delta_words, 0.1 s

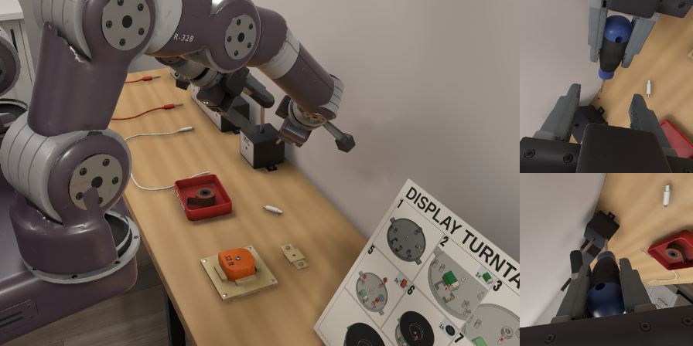R 69 507 1003, -14 64 76, -44 64 -62, 33. L 2 483 1024, 68 70 23, -44 64 -63, 62. Base. Camera 1589, 1 52 85, 100 -1 0

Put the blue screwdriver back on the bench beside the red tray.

R right 0 tipaway 0 close 32 L right 0 B500500500
